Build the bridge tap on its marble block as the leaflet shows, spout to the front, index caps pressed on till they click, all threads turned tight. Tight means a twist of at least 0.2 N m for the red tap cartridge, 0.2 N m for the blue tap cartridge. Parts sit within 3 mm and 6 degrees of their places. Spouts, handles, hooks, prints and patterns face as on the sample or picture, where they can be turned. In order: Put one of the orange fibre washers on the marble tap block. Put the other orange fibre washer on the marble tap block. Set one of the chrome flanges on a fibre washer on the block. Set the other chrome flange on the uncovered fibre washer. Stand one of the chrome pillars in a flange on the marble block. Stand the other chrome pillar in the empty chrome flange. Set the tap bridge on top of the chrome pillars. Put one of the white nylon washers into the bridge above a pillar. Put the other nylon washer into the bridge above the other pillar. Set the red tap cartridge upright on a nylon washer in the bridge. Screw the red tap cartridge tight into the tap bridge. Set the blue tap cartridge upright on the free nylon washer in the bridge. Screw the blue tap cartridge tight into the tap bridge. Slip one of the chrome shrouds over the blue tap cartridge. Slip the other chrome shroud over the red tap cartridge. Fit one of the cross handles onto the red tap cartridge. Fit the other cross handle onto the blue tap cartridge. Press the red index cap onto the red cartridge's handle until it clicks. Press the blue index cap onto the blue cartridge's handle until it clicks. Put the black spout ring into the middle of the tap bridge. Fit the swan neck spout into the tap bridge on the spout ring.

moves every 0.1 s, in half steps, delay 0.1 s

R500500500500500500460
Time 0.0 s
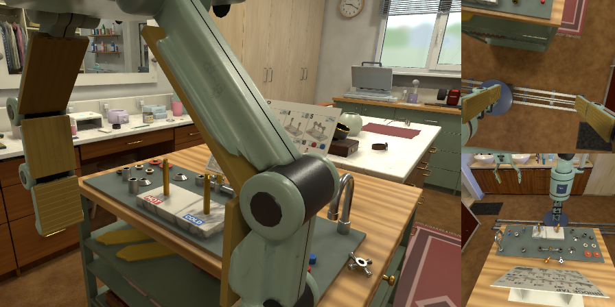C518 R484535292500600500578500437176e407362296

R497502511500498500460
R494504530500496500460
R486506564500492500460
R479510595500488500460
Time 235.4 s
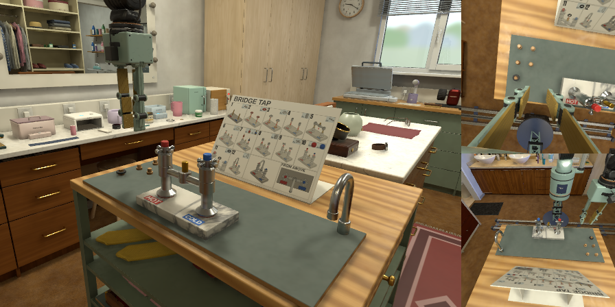C518 R428550472501600498577498437046e381385399

R448600550
R450598550
R459586541
R468572531
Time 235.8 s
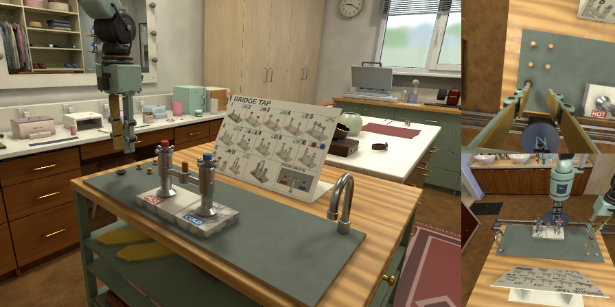C518 R416570482501600498577498437046e379398414

R481552518
R492536509
R499516501
hold
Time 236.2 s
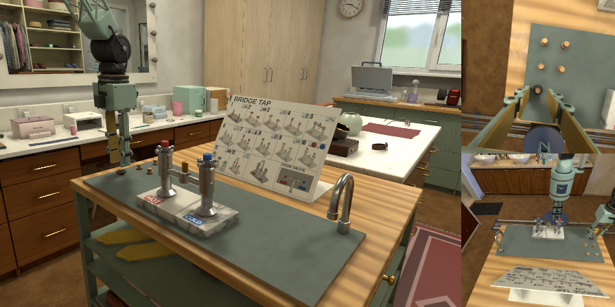C518 R411582487501600499577499437046e378406421

R500500500
hold
R501502501
R501510501
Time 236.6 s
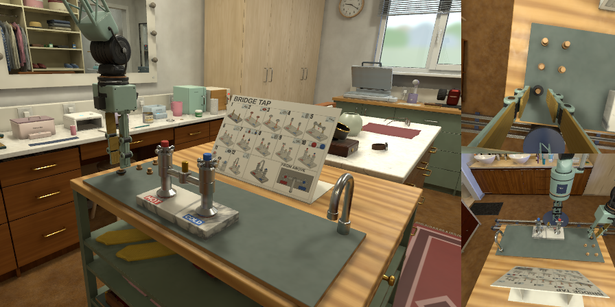C518 R411583487500600500577500437046e379406421

R501520501
R500526500
R500524500
R500518500
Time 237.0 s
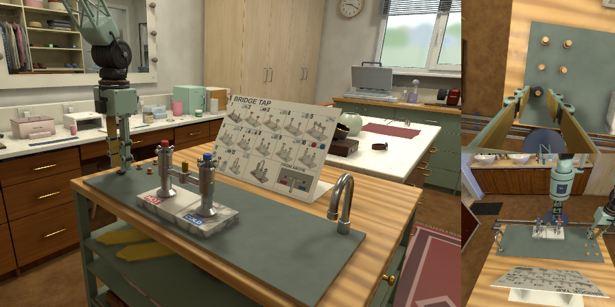C518 R411586487500600500577500437046e380409422

R500512500
hold
hold
R500500500500500500474
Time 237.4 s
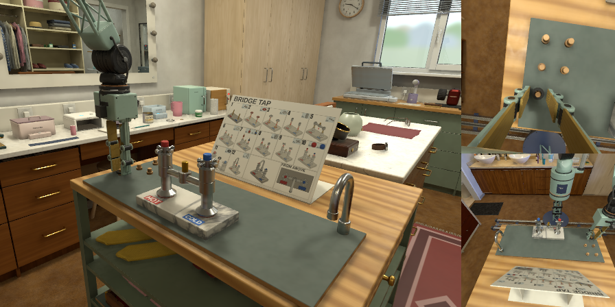C518 R411589487500600500577500437046e380410423

hold
hold
hold
hold
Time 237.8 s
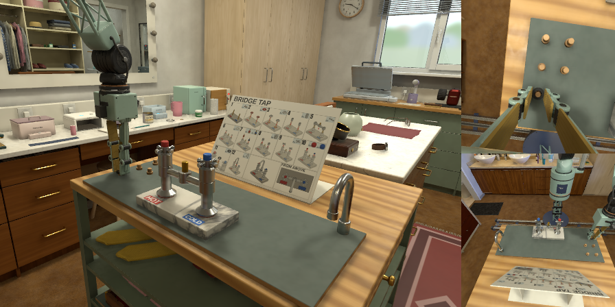C518 R411589487500600500577500437031e380410423

hold
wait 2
R500482500
R503460497500498500500
R515430484500492500500
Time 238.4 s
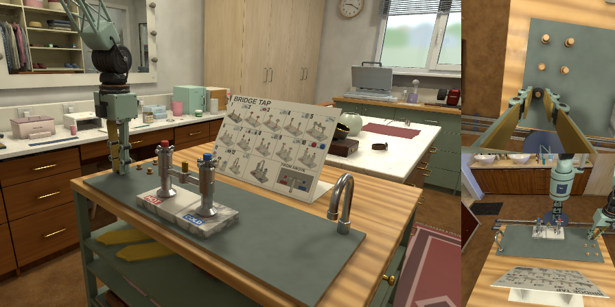C518 R411588487500600500577500437030e380410423

R532410469499484501500
R544398456499478501500
R550396450497474503500
R552400448497472503500
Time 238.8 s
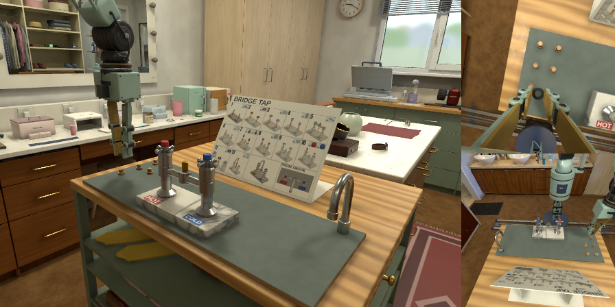C518 R417570482501600501584500445030e380397412

R556404446497472500500
R565416437497472500500
R574432427497472500500
R584458420497472500500
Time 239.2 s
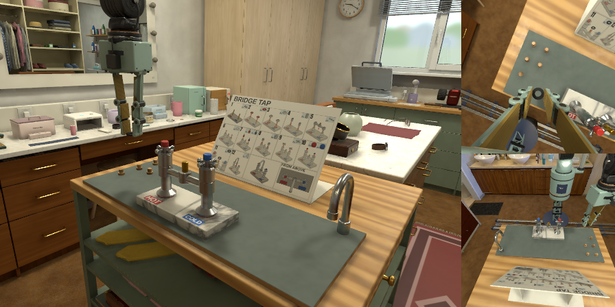C518 R429550470500600501593500464030e383384397

R588480415497472500500
R591494413496472499500
R589500411497474497500
R589500411497474497500
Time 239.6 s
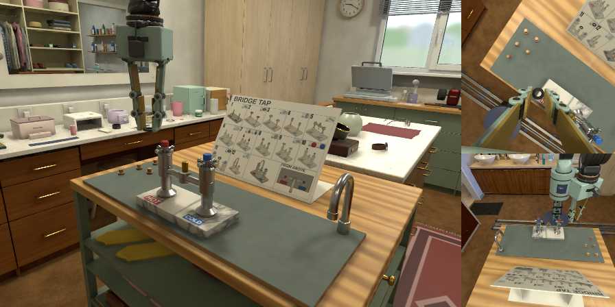C518 R447544453499600501599501484030e392380385

R589502411497474497500
R590502414497476497500
R580508421499478499500
R552532448499484499500
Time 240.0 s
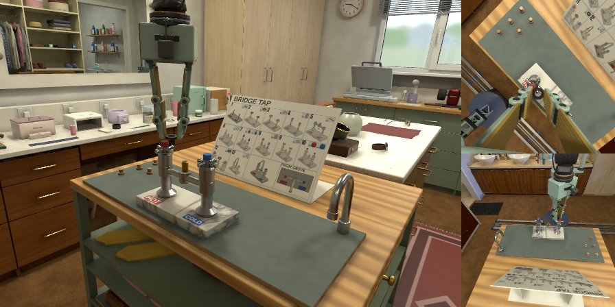C518 R466544434499600501600501503030e402380375

R525558477
R507558496497498494500
R500536500
R499516501
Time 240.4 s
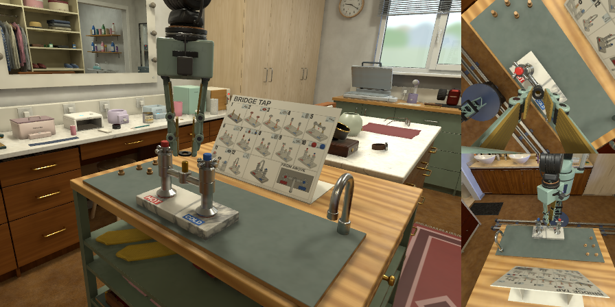C518 R474553427499600500599501510030e410385374

hold
hold
hold
R500504500
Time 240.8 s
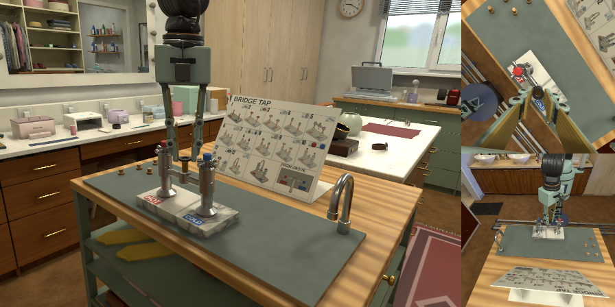C518 R474555427500600500599500510030e410386375

R499510499
R499514499
R500518500
R500524500
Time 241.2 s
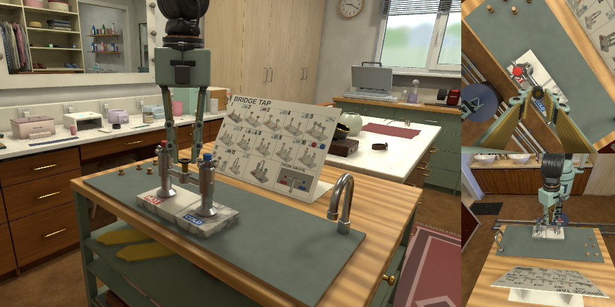C518 R473557427500600500599500510030e411387375

R500530500
R500524500
R500512500
hold
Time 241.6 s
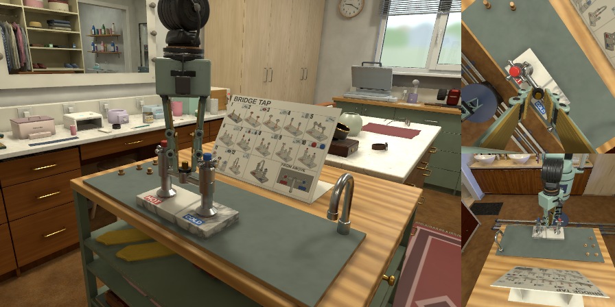C518 R473562427500600500599500510030e413389377

R500502500500500500513
hold
hold
hold
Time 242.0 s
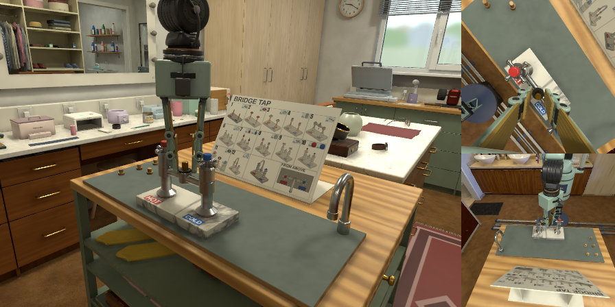C518 R473563427500600500599500510038e413390377

hold
hold
R500480500
R501456499500500500488
R510420498499498499500
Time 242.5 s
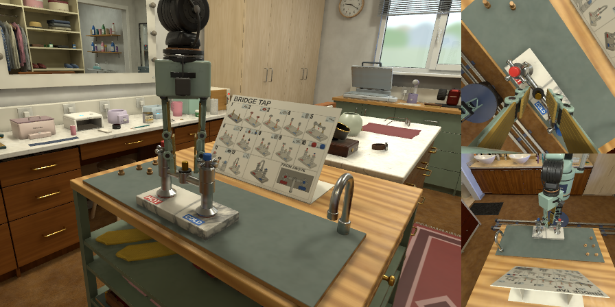C518 R473562427500600500599500510044e413389377

R527404498496492499500
R568424492490480496500
R607464486486470492500
R630496485481466491500
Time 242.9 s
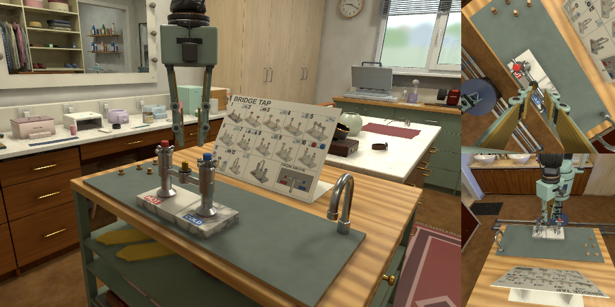C518 R480544426503600498598498517032e409383372

R631502484481466488500
R633502485483466486500
R634502483483464484500
R634504483483464484500
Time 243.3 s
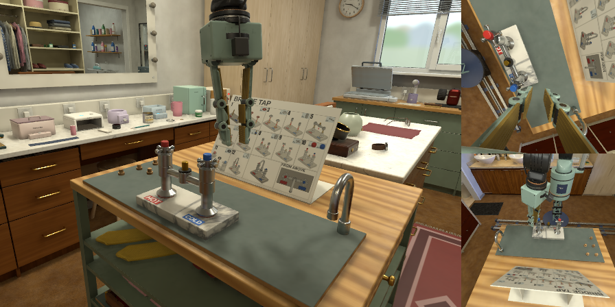C518 R507543423510599487591497541032e420394375

R634502483484464482500
R634504483484464482500
R628502484484466482500
R614502487485470483500
